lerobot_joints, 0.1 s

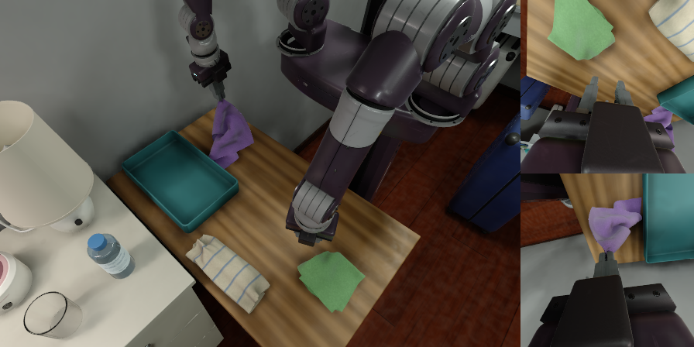R joints 25 35 -14 148 -11 18 -101, 271 -304 216, -14 0 -99, 99 -6 -14, 2. L joints -5 37 27 93 11 34 20, 408 132 142, -20 -9 -98, 42 -91 0, 34. Torso joints 807. Base. Camera 706 275 790, -43 -42 -80, -68 73 -2
{"right_j1.pos": 25.5, "right_j2.pos": 34.8, "right_j3.pos": -14.0, "right_j4.pos": 148.1, "right_j5.pos": -10.9, "right_j6.pos": 18.5, "right_j7.pos": -101.2, "right_grip.pos": 2, "left_j1.pos": -5.2, "left_j2.pos": 36.8, "left_j3.pos": 27.1, "left_j4.pos": 92.9, "left_j5.pos": 11.1, "left_j6.pos": 34.4, "left_j7.pos": 20.2, "left_grip.pos": 36, "t1.pos": 807.3, "forward.pos": 0.0, "left.pos": 0.0, "turn_left.pos": 0.0}

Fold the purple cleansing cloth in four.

{"right_j1.pos": 20.9, "right_j2.pos": 29.7, "right_j3.pos": -15.0, "right_j4.pos": 148.0, "right_j5.pos": -5.8, "right_j6.pos": 24.8, "right_j7.pos": -102.2, "right_grip.pos": 2, "left_j1.pos": -5.2, "left_j2.pos": 36.8, "left_j3.pos": 27.1, "left_j4.pos": 92.9, "left_j5.pos": 11.1, "left_j6.pos": 34.3, "left_j7.pos": 20.1, "left_grip.pos": 36, "t1.pos": 807.3, "forward.pos": 0.2, "left.pos": 0.0, "turn_left.pos": 0.0}
